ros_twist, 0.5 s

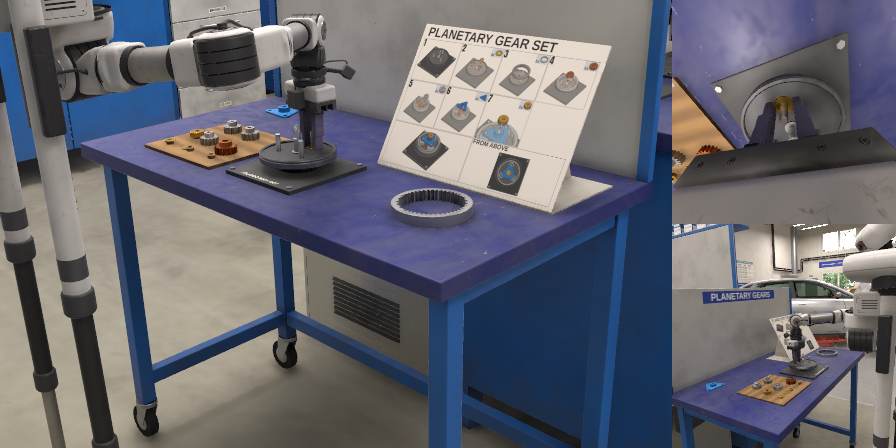R 647 -133 52, 0 0 -100, 0 -100 0, 25. Base. Camera -322 -1540 549, 54 75 -37, 80 -60 -4

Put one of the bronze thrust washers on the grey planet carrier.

twist: {linear: {x: 0.000, y: 0.000, z: 0.002}, angular: {x: 0.00, y: 0.00, z: 0.00}}
gripper: {position: 0.040}
cmd_vel: {linear: {x: 0.000, y: 0.000}, angular: {z: 0.000}}
